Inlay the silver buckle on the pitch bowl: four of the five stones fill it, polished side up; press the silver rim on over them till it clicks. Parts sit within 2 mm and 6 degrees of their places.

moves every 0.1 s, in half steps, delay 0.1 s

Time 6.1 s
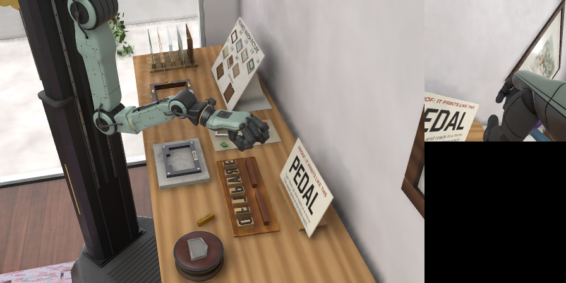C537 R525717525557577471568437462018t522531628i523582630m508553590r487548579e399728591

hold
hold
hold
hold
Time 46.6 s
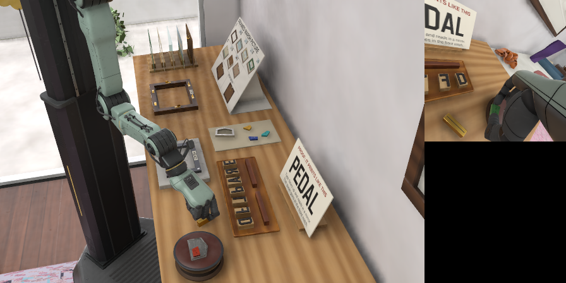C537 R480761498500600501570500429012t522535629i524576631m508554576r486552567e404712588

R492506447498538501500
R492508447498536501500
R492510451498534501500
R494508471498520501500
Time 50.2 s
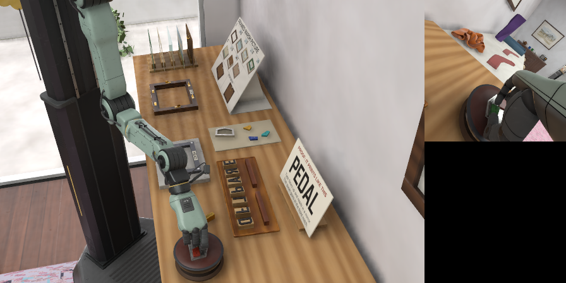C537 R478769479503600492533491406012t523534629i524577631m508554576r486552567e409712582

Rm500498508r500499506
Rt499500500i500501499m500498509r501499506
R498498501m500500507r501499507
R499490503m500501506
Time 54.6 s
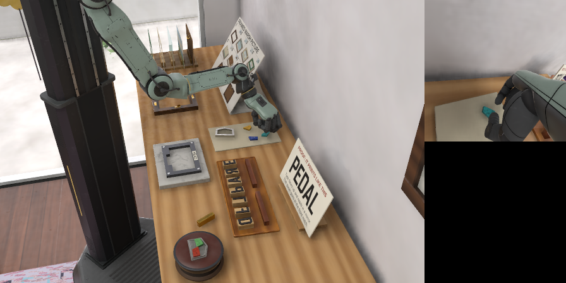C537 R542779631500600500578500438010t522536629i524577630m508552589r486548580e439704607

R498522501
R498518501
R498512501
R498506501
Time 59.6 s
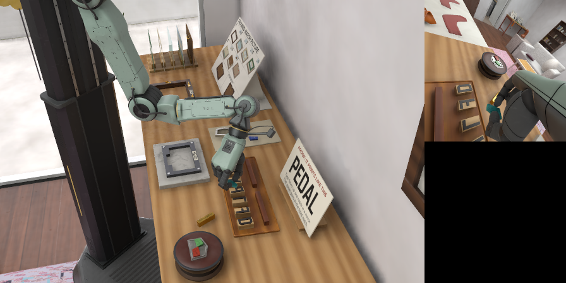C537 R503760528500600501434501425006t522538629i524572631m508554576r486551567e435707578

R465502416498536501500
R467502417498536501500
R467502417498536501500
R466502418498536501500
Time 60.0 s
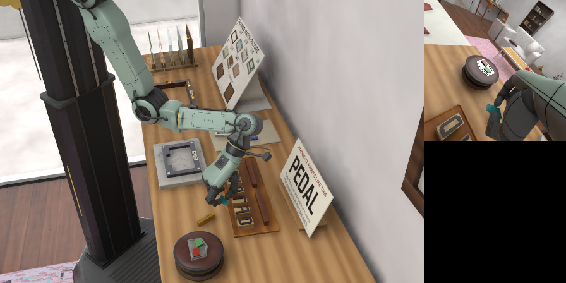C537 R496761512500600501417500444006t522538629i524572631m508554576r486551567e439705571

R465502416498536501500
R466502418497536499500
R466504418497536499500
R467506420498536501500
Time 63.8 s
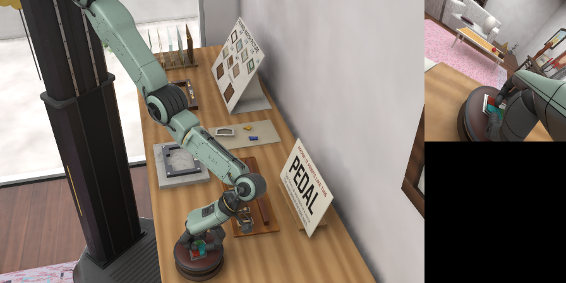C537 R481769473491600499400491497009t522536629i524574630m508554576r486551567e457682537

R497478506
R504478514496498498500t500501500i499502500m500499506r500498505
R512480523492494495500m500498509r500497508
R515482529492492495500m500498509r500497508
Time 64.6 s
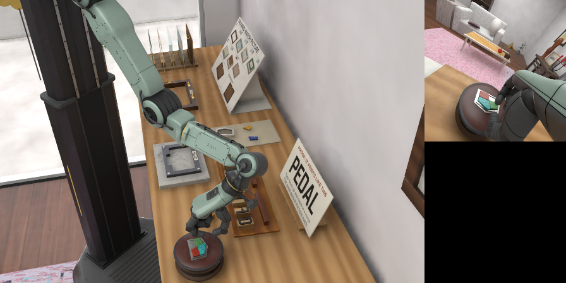C537 R488761482499599488401497490009t522537629i523576630m508552587r486548579e450695552

R521490543485488490500m500500502r500500501
R518490543485488490500
R518494545487490489500
R518494545486490488500
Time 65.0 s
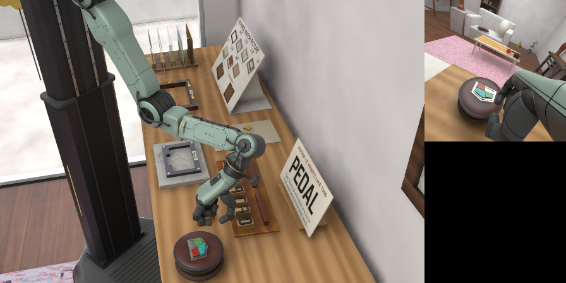C537 R493759491508597477402503481008t522537629i523576630m508552589r486548579e444701563

R518494545487488489500
R517494548487488489500
R518496550488488488500
R515496549489488490500
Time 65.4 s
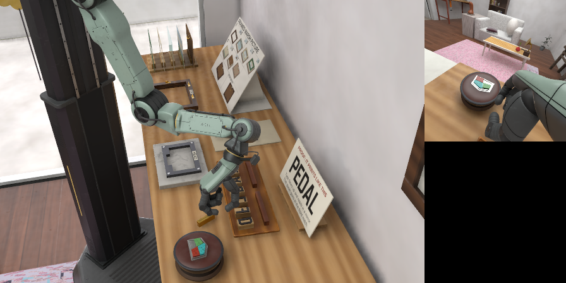C537 R497757499517594469404509473008t522537629i523576630m508552589r486548579e438705570

R515496556488486488500
R520496577486480485500
R524496595485472483500
R523498605488468484500
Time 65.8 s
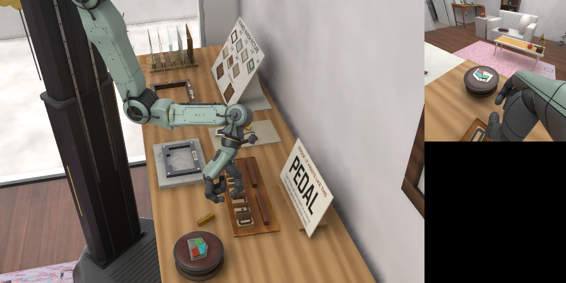C537 R502756514531588464410515459008t522537629i523576630m508552589r486548579e430709578

R521498606492468486500
R522500603495466491500
R522504601498464497500
R522506601502464499500
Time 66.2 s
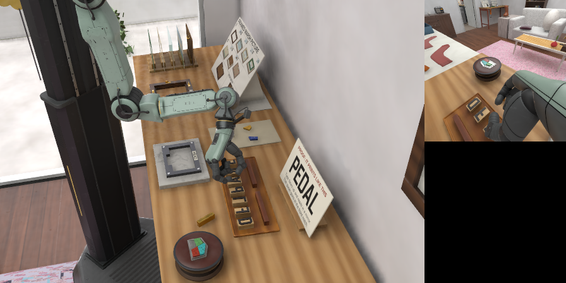C537 R508755537546583468424518437008t522537629i523576630m508552589r486548579e417712586

R523504602504464502500
R523508602505464509500
R525510601505464513500
R525512601505464516500
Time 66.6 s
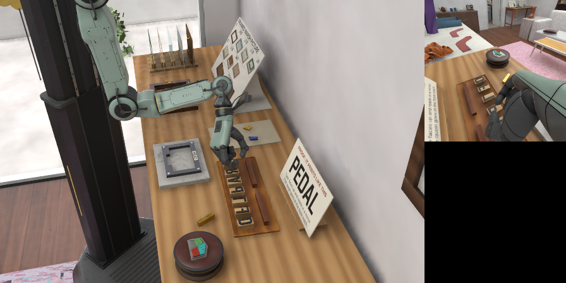C537 R514756559549585482443516420008t522537629i523576630m508552589r486548579e413712588

R526514603506466518500
R528516602505468520500
R528518602504468523500
R526520603504470526500
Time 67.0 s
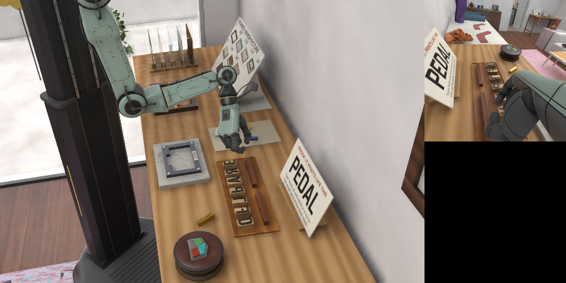C537 R519759582540592495462512408008t522537629i523576630m508552589r486548579e419711592

R524524604502474527500
R524526600502476527500
R522528596500476528500
R522532592499478526500
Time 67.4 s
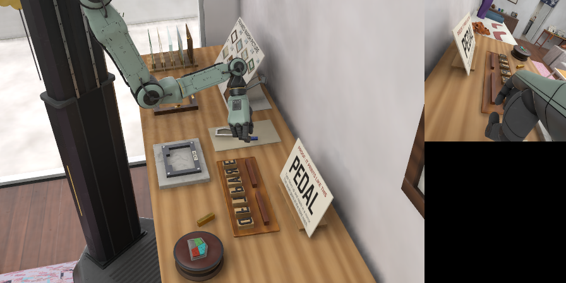C537 R524766607518598502481505402008t522537629i523576630m508552589r486548579e436706602

R519534584498480524500
R515536568496482521500
R510536552497486515500
R505534532499492510500
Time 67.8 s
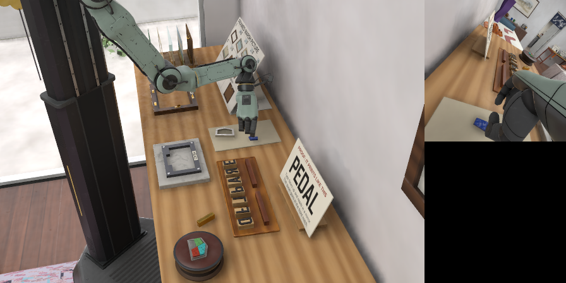C537 R527773621503600500493500400008t522537629i523576630m508552589r486548579e446700611

R500526516500496504500
R499512505
hold
R497500499
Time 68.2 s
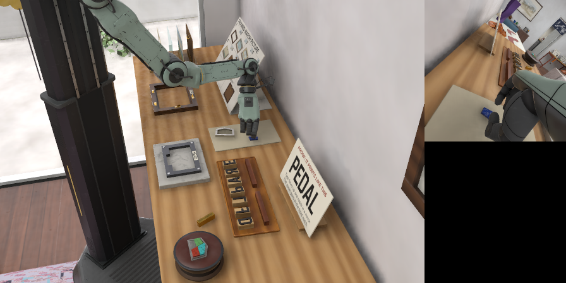C537 R528777625500600499496499400008t522537629i523576630m508552589r486548579e452696616

hold
hold
R498504501
R498512501
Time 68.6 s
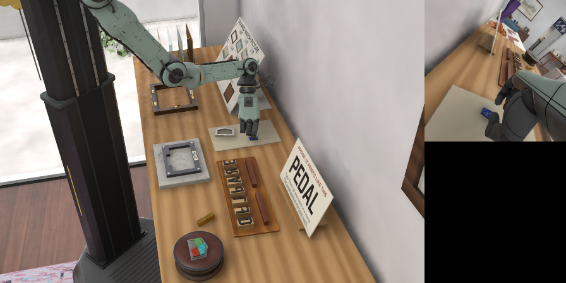C537 R528777624500600500496500400008t522537629i523576630m508552589r486548579e451697615

R498522501
R497524499
R497522499
R498516501
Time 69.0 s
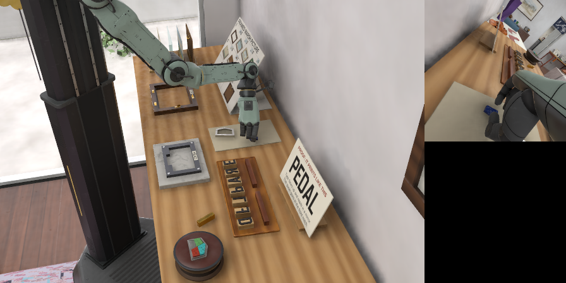C537 R528782624500600500496500400008t522537629i523576630m508552589r486548579e453696616

R498512501
hold
hold
Rt500501500i500499500
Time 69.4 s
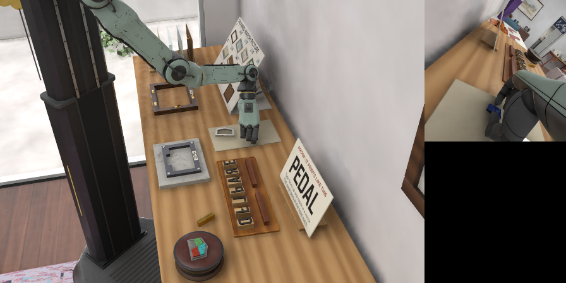C537 R528784624500600500495500400008t522537629i523576630m508552589r486548579e454695617

Rt500504500i501495500
hold
R498502501i501495500
Ri500495500
Rt500499499i500498499
Rt500501498i500497498m500500498r500501498
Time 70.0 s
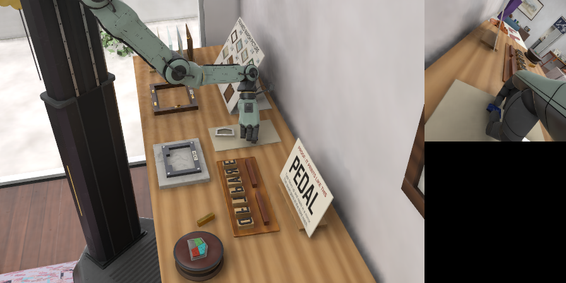C537 R528784624500600500495500400004t522539629i524571631m508552589r486548579e454695617

Rt501504497i501496497m500500496r500500496
hold
Rt501506498i501494498m500500496r500500497
Rm500500496r500500497
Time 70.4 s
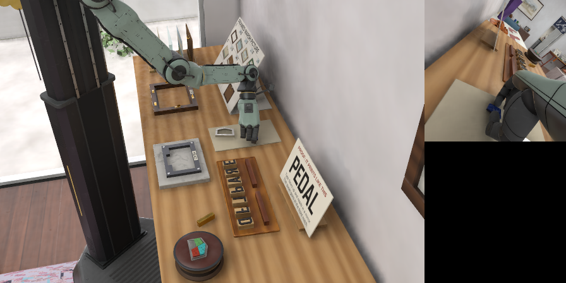C537 R528784624500600500495500400004t522539628i524571630m508552585r486548576e454695617

Rm500500496r500500497
Rm500500496r500501497
R497500502m500500496r500501497
R496492500
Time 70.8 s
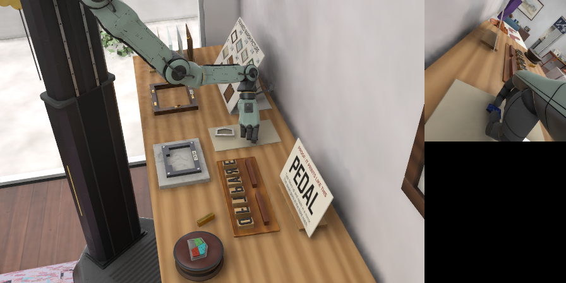C537 R528784624500600500495500400004t523539629i524571631m508552580r486549572e454695617

R497480499m500501497r500501497
R497460495500494500500
R495446487500486500500
R487450470500482500500m500501499r500501498
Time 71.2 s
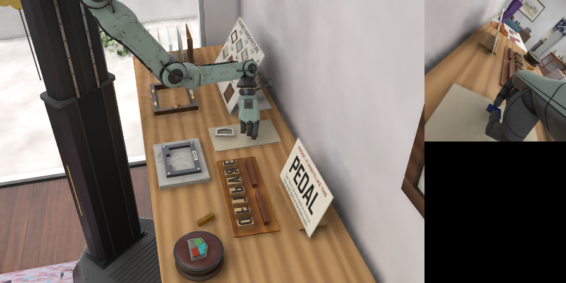C537 R528777624500600500499500400004t523539629i524570631m508553577r486550569e451697615

R481458456500480500500
R476462447500476500500
R473468435500472500500
R469476421499470498500
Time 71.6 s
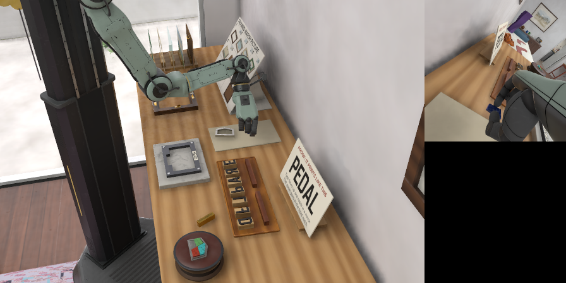C537 R524767613500600501516501401005t523539629i524570631m508554576r486551567e438705606

R463482410497468499500
R462484404497466499500
R462488404499466498500
R462492404499466498500
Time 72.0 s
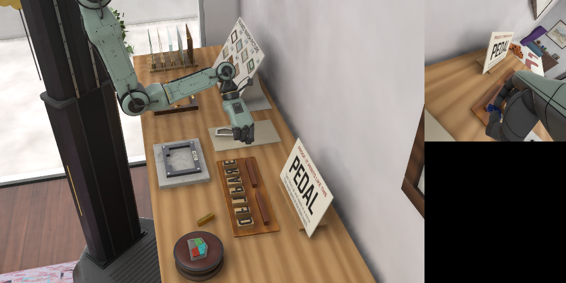C537 R517763593500600501540501408005t523539629i524570631m508554576r486551567e420711594

R461494402497466499500
R462496404497466499500
R463498410499468498500
R466498415499470498500
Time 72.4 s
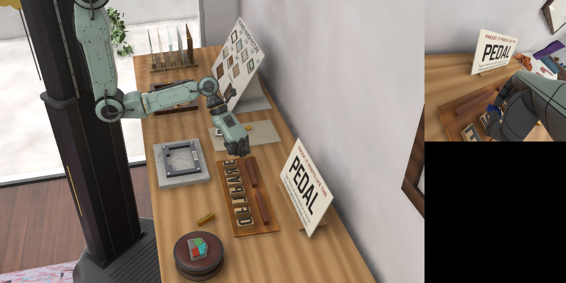C537 R509762572499600501562501422005t523539629i524570631m508554576r486551567e401712587

R469498421498472497500
R470498425498474497500
R472500428497476499500
R472500428497476499500
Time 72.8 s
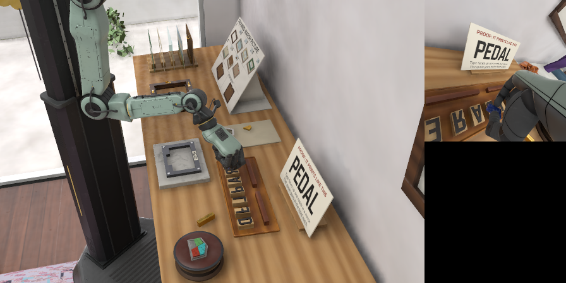C537 R502761555500600501577501437005t523539629i524570631m508554576r486551567e391711590

R472500428497476499500
R471500427497476499500
R471502427500474500500
R471502427500474500500
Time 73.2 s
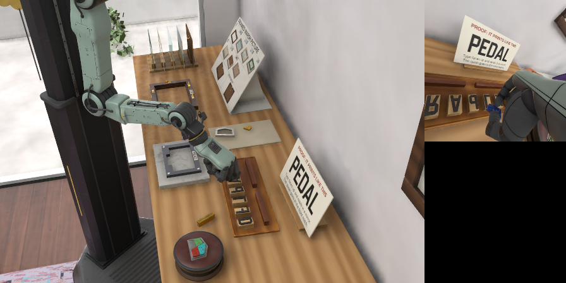C537 R496761538500600501588500453005t523539629i524571631m508554576r486551567e392711595

R470500422497474499500
R467502417497472502500
R466502411498468501500
R464502407498466501500
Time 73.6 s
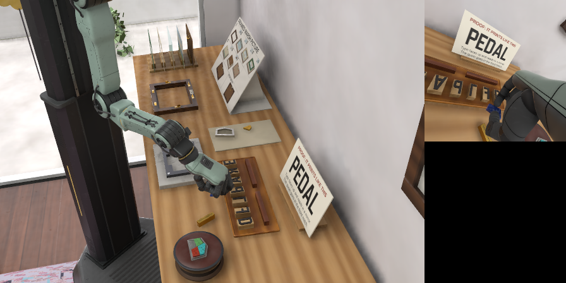C537 R490761520500600500596500472005t523539629i524570631m508554576r486551567e400712592

R462502404498466501500
R462504404499466503500
R464506403499466503500
R466506406499468503500
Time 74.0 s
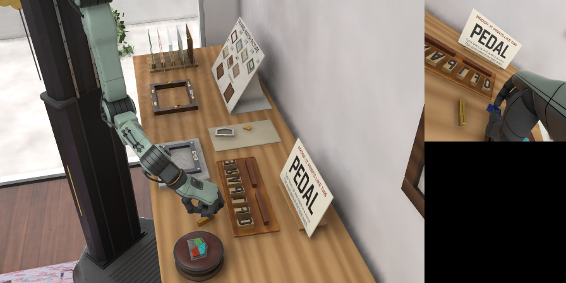C537 R482761499500600500600500499005t523539629i524570631m508554576r486551567e411712576

R466508415500470500500
R471510427500474500500
R477512446498480501500
R485516467498488501500
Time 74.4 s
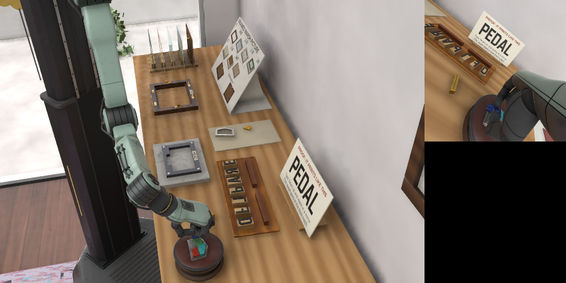C537 R476764481501600501598499520005t523539629i524570631m508554576r486551567e416706554

R491516485498494501500
hold
R498502501
hold
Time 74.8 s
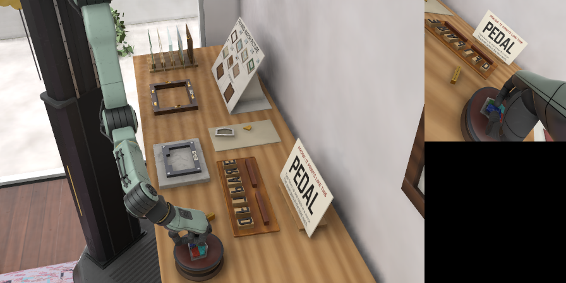C537 R474766477500600500597500525005t523539629i524571631m508554576r486551567e417704548

hold
R498504501
R498510501
R499510503t500506498i501494496r500501500
R499508503
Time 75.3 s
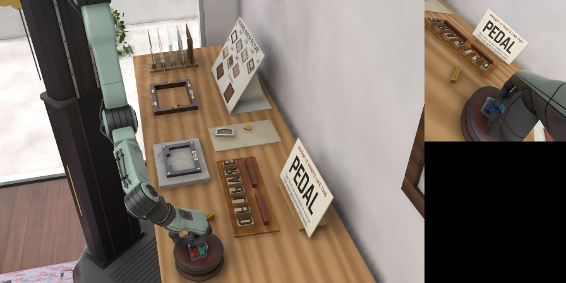C537 R474767477500600500597500525005t523539629i524571631m508554576r486551567e417704548

R501506502
R503504501
R501504502502500496500
R499504503504500491500
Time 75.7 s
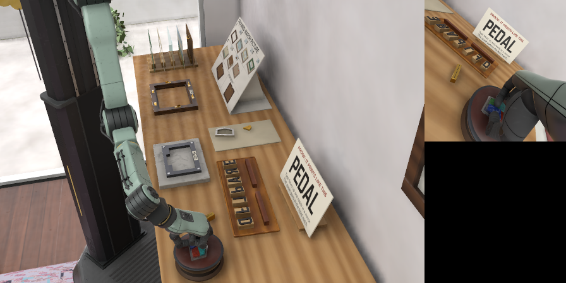C537 R475768477500600500597500525005t522538629i524570630m508554576r486552567e418703548

R498504501503500489500
R496504500501500490500
R497504502500500493500
R498502501
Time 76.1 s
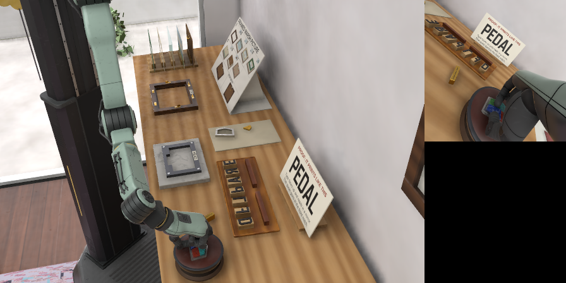C537 R475769477507600502597493525005t522538629i524570629m508554576r486552567e417703547

R498502501
hold
Rt500505498i501496499
Rt500502499i500499499
Rt500499500i500501500
